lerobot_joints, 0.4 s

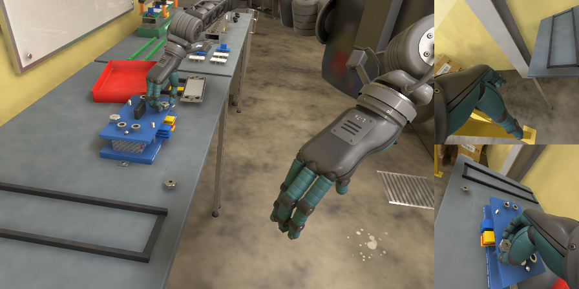R joints 69 95 -79 128 73 -46 23, 445 -365 89, -1 1 -100, 96 28 -1, 34, tips 15 23 124, 24 72 126, 6 71 125, -10 40 66. L joints 59 56 -39 126 57 -98 51, 496 235 229, 0 0 -100, -100 0 0, 96, tips 15 12 123, 21 -106 124, 4 -106 125, -12 -107 122. Torso joints 262. Base. Camera 792 433 533, -46 -69 -56, -85 53 5
{"right_j1.pos": 68.9, "right_j2.pos": 95.2, "right_j3.pos": -78.8, "right_j4.pos": 127.6, "right_j5.pos": 72.7, "right_j6.pos": -46.2, "right_j7.pos": 22.7, "right_grip.pos": 35, "right_thumb_x.pos": 14.8, "right_thumb_y.pos": 22.5, "right_thumb_z.pos": 124.4, "right_index_x.pos": 23.8, "right_index_y.pos": 71.7, "right_index_z.pos": 125.6, "right_middle_x.pos": 6.5, "right_middle_y.pos": 71.5, "right_middle_z.pos": 125.1, "right_ring_x.pos": -9.8, "right_ring_y.pos": 40.2, "right_ring_z.pos": 65.9, "left_j1.pos": 58.9, "left_j2.pos": 56.4, "left_j3.pos": -39.5, "left_j4.pos": 125.9, "left_j5.pos": 57.3, "left_j6.pos": -97.9, "left_j7.pos": 51.4, "left_grip.pos": 100, "left_thumb_x.pos": 15.1, "left_thumb_y.pos": 12.0, "left_thumb_z.pos": 123.1, "left_index_x.pos": 21.1, "left_index_y.pos": -105.7, "left_index_z.pos": 124.2, "left_middle_x.pos": 4.0, "left_middle_y.pos": -106.2, "left_middle_z.pos": 125.3, "left_ring_x.pos": -12.5, "left_ring_y.pos": -106.9, "left_ring_z.pos": 121.5, "t1.pos": 262.2, "forward.pos": 0.0, "left.pos": 0.0, "turn_left.pos": 0.0}

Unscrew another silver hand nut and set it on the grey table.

{"right_j1.pos": 67.6, "right_j2.pos": 87.4, "right_j3.pos": -77.0, "right_j4.pos": 133.5, "right_j5.pos": 47.7, "right_j6.pos": -73.2, "right_j7.pos": 77.1, "right_grip.pos": 36, "right_thumb_x.pos": 14.7, "right_thumb_y.pos": 22.7, "right_thumb_z.pos": 124.4, "right_index_x.pos": 23.9, "right_index_y.pos": 72.0, "right_index_z.pos": 125.7, "right_middle_x.pos": 6.3, "right_middle_y.pos": 70.8, "right_middle_z.pos": 125.0, "right_ring_x.pos": -9.8, "right_ring_y.pos": 40.2, "right_ring_z.pos": 66.0, "left_j1.pos": 59.0, "left_j2.pos": 56.3, "left_j3.pos": -39.5, "left_j4.pos": 125.9, "left_j5.pos": 57.3, "left_j6.pos": -97.9, "left_j7.pos": 51.4, "left_grip.pos": 100, "left_thumb_x.pos": 15.1, "left_thumb_y.pos": 12.0, "left_thumb_z.pos": 123.1, "left_index_x.pos": 21.1, "left_index_y.pos": -105.7, "left_index_z.pos": 124.2, "left_middle_x.pos": 4.0, "left_middle_y.pos": -106.2, "left_middle_z.pos": 125.3, "left_ring_x.pos": -12.5, "left_ring_y.pos": -106.9, "left_ring_z.pos": 121.5, "t1.pos": 262.2, "forward.pos": 0.0, "left.pos": 0.0, "turn_left.pos": 0.0}
